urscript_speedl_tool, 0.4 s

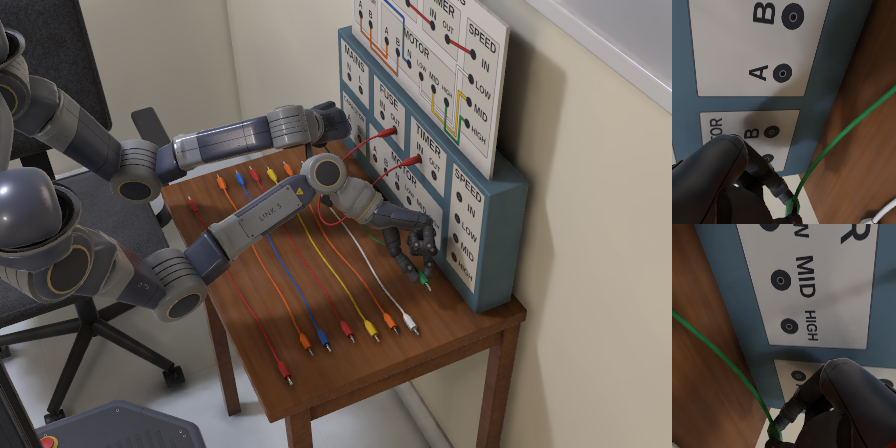R 107 1054 992, 29 72 -63, 91 0 42, 1, tips 15 35 125, 16 58 126, 7 45 65, -10 42 57, -22 41 52. L -67 1054 1364, -30 72 63, -90 0 -43, 1, tips 15 -36 124, 16 -59 126, 6 -45 64, -10 -42 58, -22 -41 52. Base. Camera 1120, -2 69 73, 100 3 0

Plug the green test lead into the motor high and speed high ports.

speedl(in_tool([0.008, -0.067, -0.012, -0.18, 0.05, -0.11]), a=5) # right
rq_move(254) # right
set_thumb([0.000, 0.008, -0.002]) # right
set_index([-0.002, -0.005, -0.003]) # right
set_middle([0.000, 0.000, -0.002]) # right
set_ring([0.000, 0.003, -0.001]) # right
set_little([-0.001, 0.000, -0.003]) # right
speedl(in_tool([0.005, 0.065, -0.013, 0.32, 0.07, 0.20]), a=5) # left
rq_move(255) # left
set_thumb([0.000, -0.006, -0.002]) # left
set_index([0.000, 0.004, -0.004]) # left
set_middle([0.000, 0.000, -0.002]) # left
set_ring([-0.002, -0.004, -0.003]) # left
set_little([-0.001, -0.002, -0.002]) # left
set_base([0.000, 0.000, 0.000])
